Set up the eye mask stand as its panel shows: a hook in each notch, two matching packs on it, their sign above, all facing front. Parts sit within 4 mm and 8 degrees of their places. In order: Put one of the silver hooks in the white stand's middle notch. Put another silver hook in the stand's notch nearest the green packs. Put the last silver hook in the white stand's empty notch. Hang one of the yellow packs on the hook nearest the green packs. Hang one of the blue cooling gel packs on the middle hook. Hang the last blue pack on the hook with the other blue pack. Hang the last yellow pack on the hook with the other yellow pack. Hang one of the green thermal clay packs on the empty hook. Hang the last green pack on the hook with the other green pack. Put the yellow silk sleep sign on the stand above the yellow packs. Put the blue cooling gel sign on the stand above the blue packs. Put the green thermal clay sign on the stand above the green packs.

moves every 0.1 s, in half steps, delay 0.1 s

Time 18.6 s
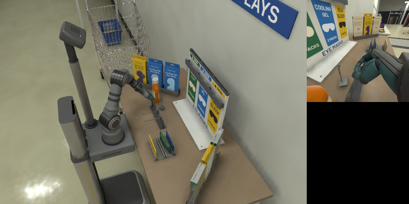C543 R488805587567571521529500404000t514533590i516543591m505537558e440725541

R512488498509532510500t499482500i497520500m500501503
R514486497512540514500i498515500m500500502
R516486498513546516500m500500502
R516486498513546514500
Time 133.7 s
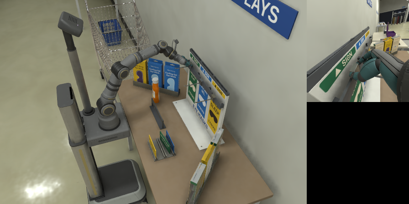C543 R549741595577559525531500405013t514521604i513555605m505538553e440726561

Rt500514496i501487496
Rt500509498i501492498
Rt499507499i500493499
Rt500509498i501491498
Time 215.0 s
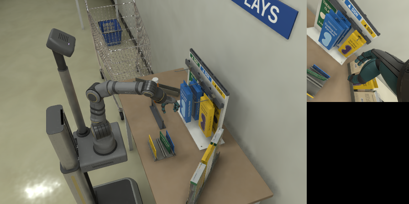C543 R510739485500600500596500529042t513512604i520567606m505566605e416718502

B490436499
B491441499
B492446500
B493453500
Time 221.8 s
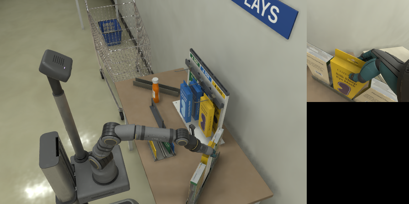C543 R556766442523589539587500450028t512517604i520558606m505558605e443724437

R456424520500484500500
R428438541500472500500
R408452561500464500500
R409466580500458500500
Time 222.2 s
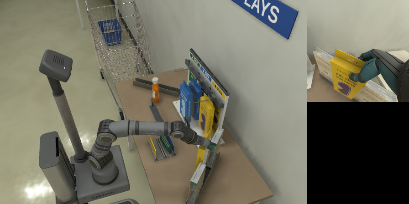C543 R549754446519589541591500458028t512517604i520558606m505558605e438721440

R420478598500454500500
R437486615500452500500
R454492626500452500500
R467496632499454502500
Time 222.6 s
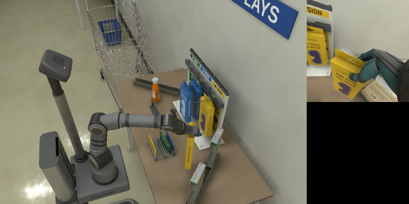C543 R536750462509589544598499482028t512517604i520558606m505558605e428719448

R475500633501456503500
R487502630501458503500
R501504624502460501500e549510473
R515506616500464500500e571518463
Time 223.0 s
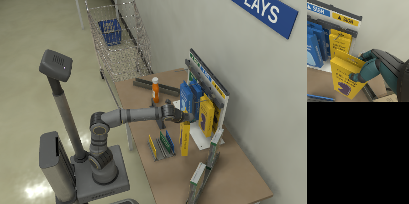C543 R531750483497589545600500507028t512517604i520558606m505558605e429719449

R531508605501468498500
R543508591503474499500
R553512580503478499500
R552512562502484501500
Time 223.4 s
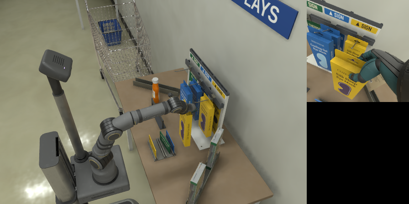C543 R536752500489589544597500524028t512517604i520558606m505558605e442722443

R544512545500488500500
R530508526
R516504513
R507500503
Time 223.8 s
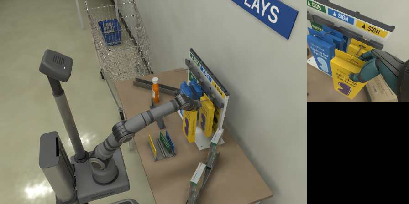C543 R542754507486589543595500531028t512517604i520558606m505558605e455729444

hold
hold
hold
hold
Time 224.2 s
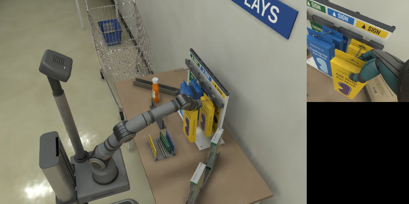C543 R543754508486589543595500531028t512517604i520558606m505558605e456729445

hold
R506498501
R512496503
R518496503
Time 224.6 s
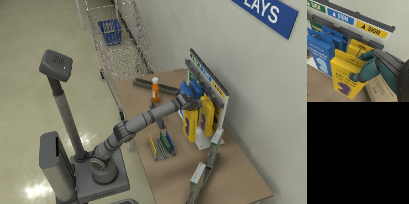C543 R543753508486589543595500531028t512517604i520558606m505558605e456729445

R522498505
R522500505503500499500
R521504507
R520506504505500498500
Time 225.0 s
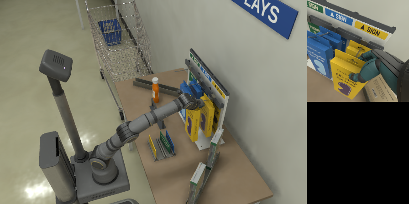C543 R546753509486589543595500531028t512517604i520558606m505558605e459732446

R520508504507500499500
R518508503507500499500
R517508505507500499500
R515506505507500499500
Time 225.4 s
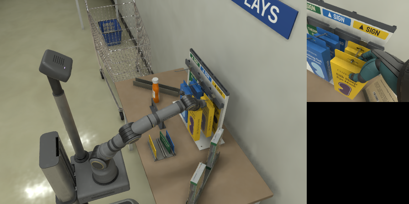C543 R550755510487588546595498531028t512517604i520558606m505558605e462734446

R512504503
R508502501
hold
hold
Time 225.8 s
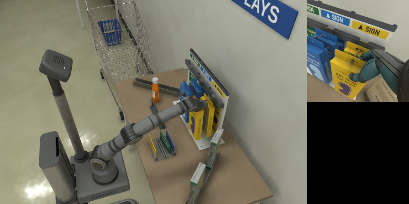C543 R551756510487587548595497531028t512517604i520558606m505558605e463735447

hold
R500500500t500509498i500494498m500496499
Rt500503500i500498500m500499500
Rt500499500i500501500m500501500
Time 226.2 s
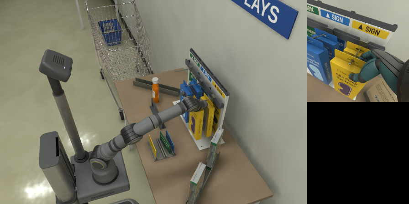C543 R552756511487587548595497531029t512517604i520558606m505558605e464735447

Ri500502500
R499498497504504495500t501499500i500502500m500502500
R497496497506508492500t501498500i500503500m500503500
R496494494512514483500t501495500i500507500m500506500
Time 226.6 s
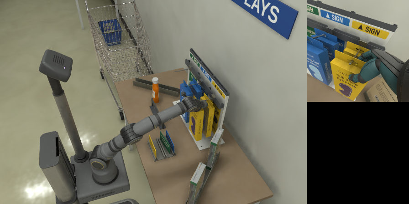C543 R552756511488586549595496530033t512515604i520560606m505560605e463735446

R494492493515518476500
R492490492519522471500t500498500m500504500
R491490492521526468500
R490490493521526468500
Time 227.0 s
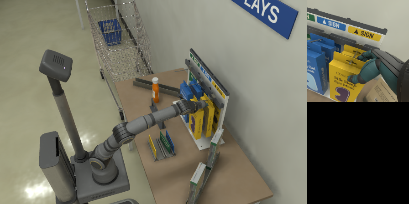C543 R551754510505582557596481519042t513511604i520567606m505566605e455729443

R492490494519528467500
R491492496517528466500
R490494498516528463500
R489496500514526463500
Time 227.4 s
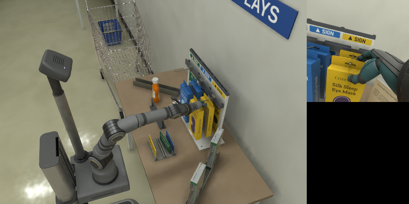C543 R550752510529573562592462502042t513512604i520567606m505566605e445724442

R488496502514526463500
R490496502511526464500
R492496503511526465500
R499496502508522471500
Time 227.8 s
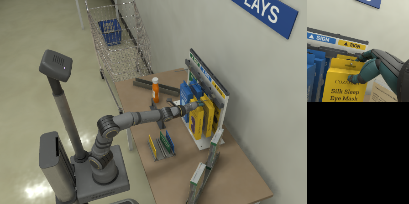C543 R549752510552560561582444486042t513512604i520567606m505566605e438721445

R504498500507518479500
hold
R504500500
R503500499501502498500
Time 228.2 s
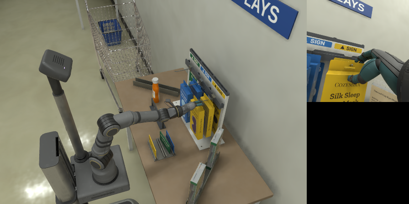C543 R550751510564551558573436476042t513511604i520567606m505566605e438721448

hold
hold
hold
Rt500501500
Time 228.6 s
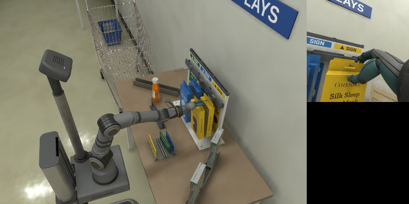C543 R550751510564550558572435476042t513511604i520567606m505566605e439721448

hold
hold
R501492494
R500484489
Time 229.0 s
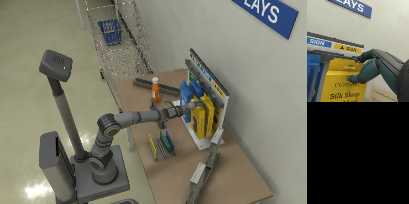C543 R550751510564550558572435476042t513512604i520567606m505566605e439721448

R501470478
R499460471499498502500
R504448467498490510500
R506446466494482519500
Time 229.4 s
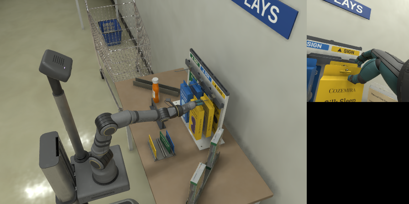C543 R550746507564551558573436476042t513512604i520567606m505566605e436720448

R511452465490480528500
R512456462488480532500
R512462466491484526500
R510466472494488519500
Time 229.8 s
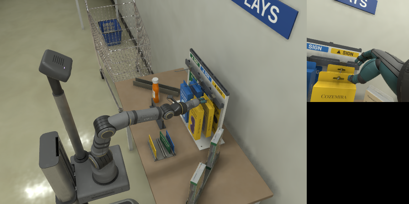C543 R550739502548562562584447488042t513512604i520567606m505566605e435720444

R505478483
hold
hold
hold
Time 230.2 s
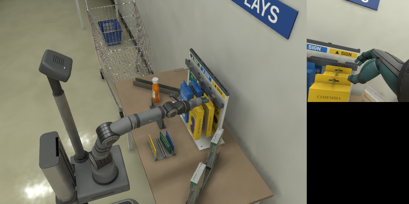C543 R551736499542566562587452492042t513512604i520567606m505566605e439722436

hold
B500497500
B502489500
B504476500
B506463500
